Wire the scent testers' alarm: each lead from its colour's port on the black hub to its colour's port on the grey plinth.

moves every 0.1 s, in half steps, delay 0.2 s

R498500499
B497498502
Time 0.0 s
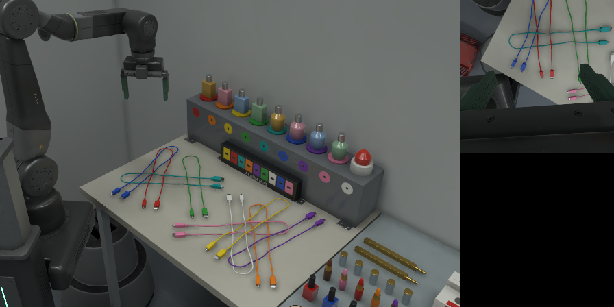C533 R440691616500600500600500495110e373606558

B490493506
B480485512
B470478518
B462471524
B456466528
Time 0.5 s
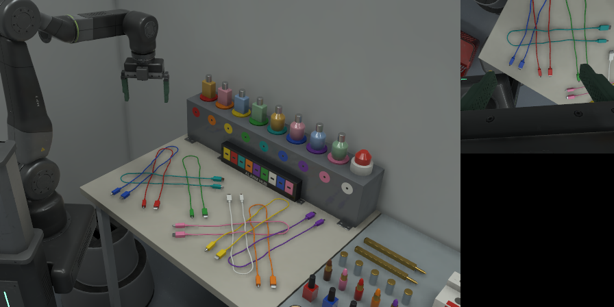C533 R442691612500600500600500497110e375606554

B451463531
B448461532
B448460533
B449460532
B452463530
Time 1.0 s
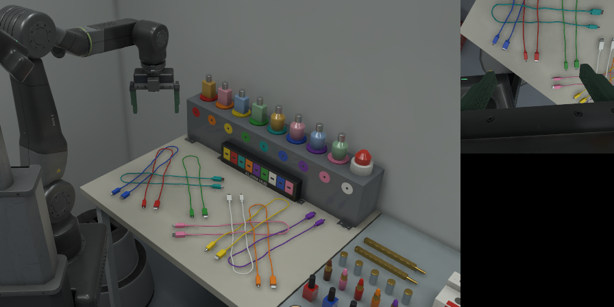C533 R452691594500600500600500508110e391606531

B456467527
B463472523
B471478518
B481485513
B491493507
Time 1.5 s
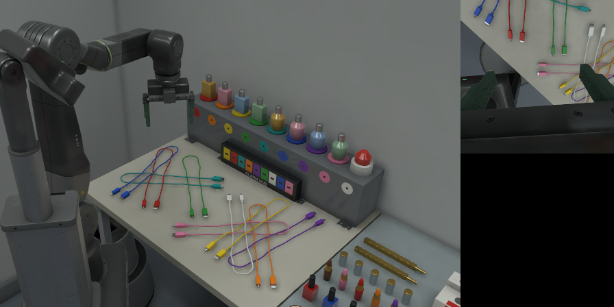C533 R463691578500600500598500518110e409606508

hold
hold
hold
hold
hold
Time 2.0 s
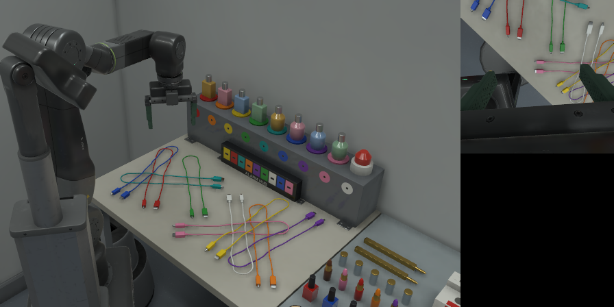C533 R464691577500600500598500520110e413606504

hold
R501498499503508500460
R510496499507520502460
R528488495513536502460
R546482493518548499460
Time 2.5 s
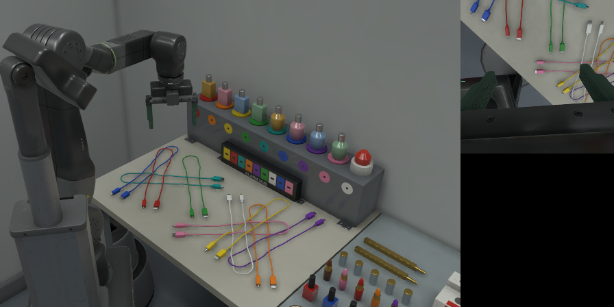C533 R465691577500600501599500516110e413606504

R556478489520552498460
R558476489519554496460
R563474491519554494460
R561476492519554491465
R558478492519554491500
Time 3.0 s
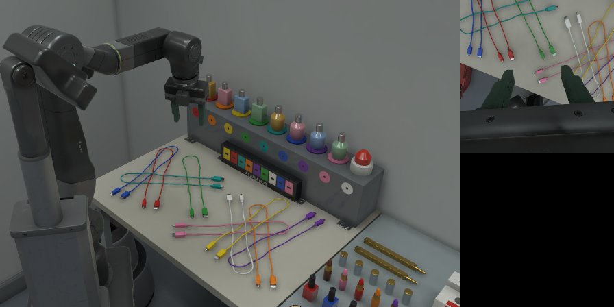C533 R478686575505598517596500471051e413606501

R551480493516552491500
R536484494513540491500
R516492496507526493500
R503496497503514494500
hold
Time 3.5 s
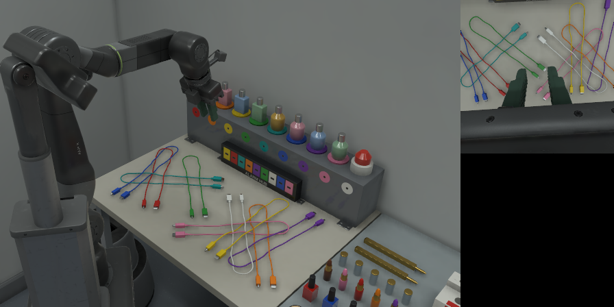C533 R491681573522594525575501434027e411605498

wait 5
R497500500
hold
hold
hold
R499502499
R499510499e500512500
R497524500e500528500
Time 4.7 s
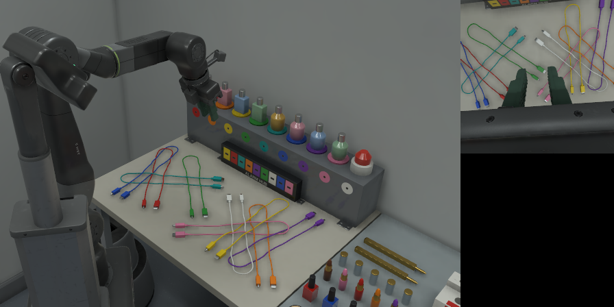C533 R491681573524594525572500431027e411605497

R499538501e501540501
R499548501e503542503
R499552499e503542503
R499546499e501542501
R499540499e500542500
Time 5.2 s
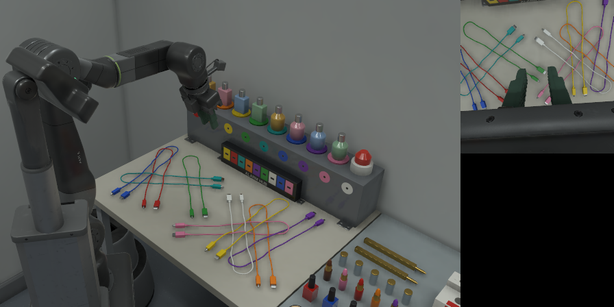C533 R491689573524594525572500431027e411612497

R497540500e500542500
R497540500e500542500
R497540500e500542500
R499538499e500542500
R500540500e501542501
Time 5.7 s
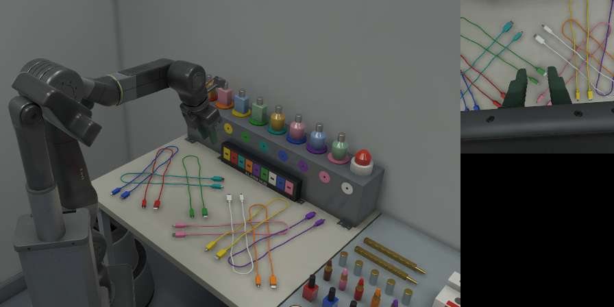C533 R491701573524594525572500431027e411624498

R500542500e501542501
R497542500e501542501
R497536500e500542500
R497528500e499542499
R499514499e499528499
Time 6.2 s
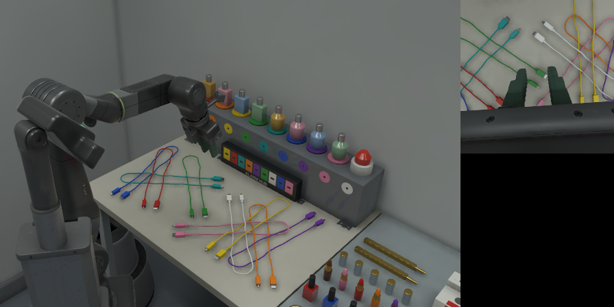C533 R491712573524594525572500431027e411635498

hold
hold
hold
hold
R499502501500502500500
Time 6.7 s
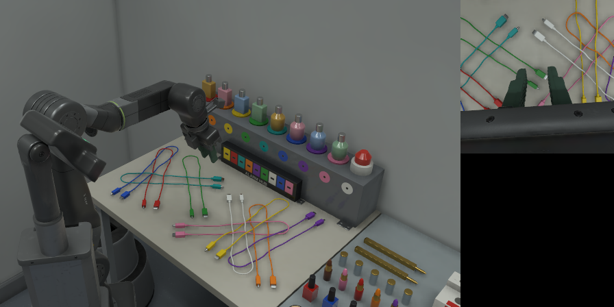C533 R491716573524594525572500431027e411640497

R497504508499510501500
R494508522497520503500
R487516556496538507500
R481526589494554511500
R478534611493562512500
R476536615495564513500
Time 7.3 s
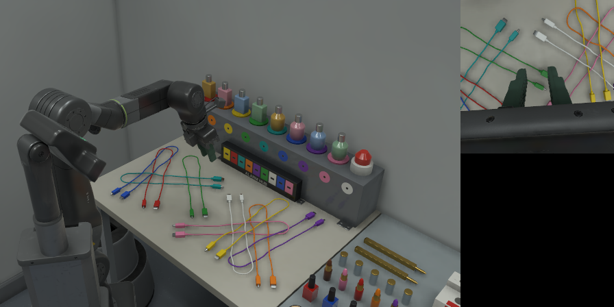C533 R490717578525595519560500420027e414641502

R475534611497562511500
R478532600500560511500
R485522569501548510500
R492510535501530507500
R495500510503514503500
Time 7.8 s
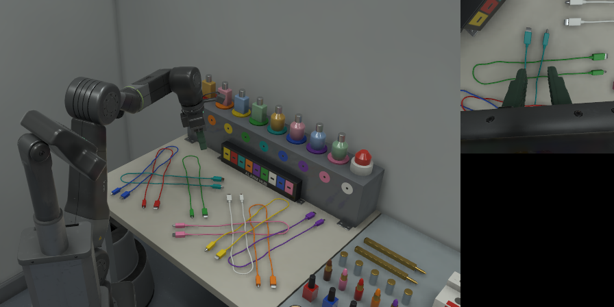C533 R484727607520598501508499400027e424648531

hold
R497498497500500500500
hold
R499500499500500500500
R500500497501500499500
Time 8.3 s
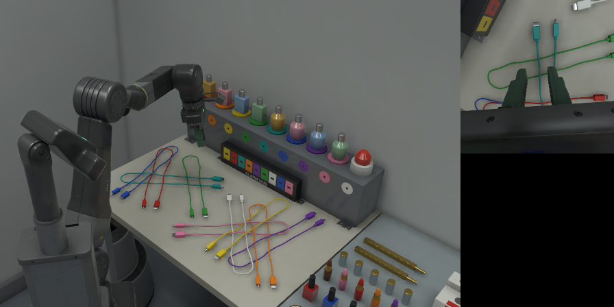C533 R483728612517599499494500400027e426650537

R500510497500502489500
R504524499498502477500
R513554499497502467500
R524582497497504462500
R530598497498502472500
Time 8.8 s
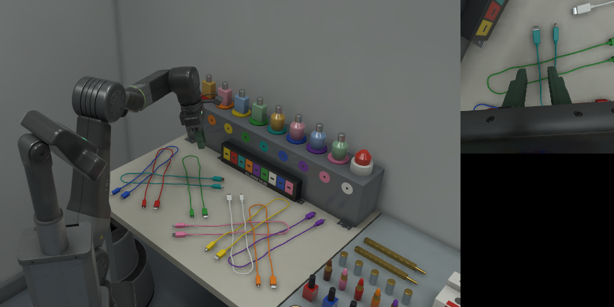C533 R484731612524597498493500400027e424650537

R533596497499500484500
R531582495
R526562495
R519542496
R513530496
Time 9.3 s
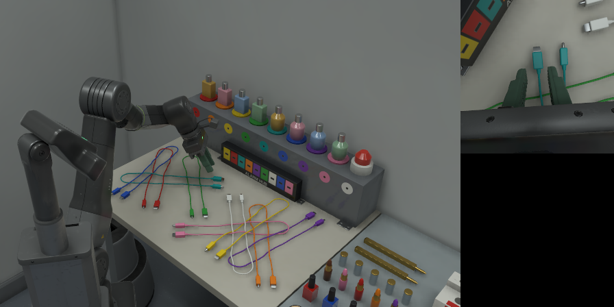C533 R492754612543590496491499400027e427655546

R510520496
R507514496501500499473
R503506497
hold
hold
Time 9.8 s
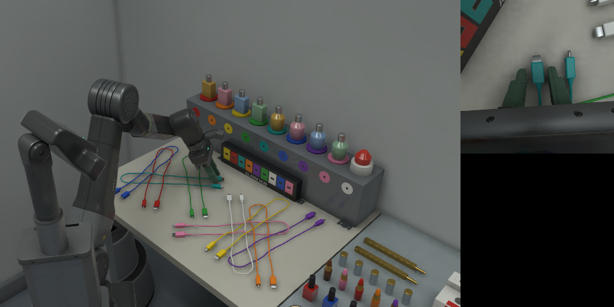C533 R496763612544590496491500400027e430658550

hold
hold
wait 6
R494476497
R493456498500496500500
R499442499500476500500
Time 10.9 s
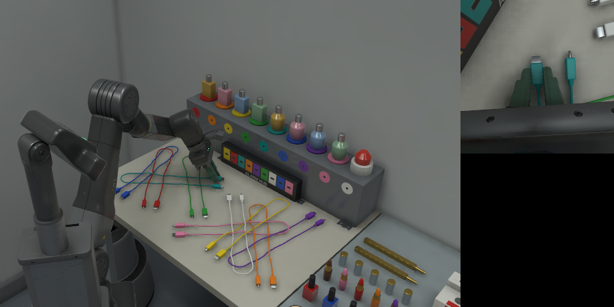C533 R496763611544590496491500400015e430658550

R509444497500454503500
R516456496501442501500
R520472498500438500500
R524488499500436500500
R527498502500436500500
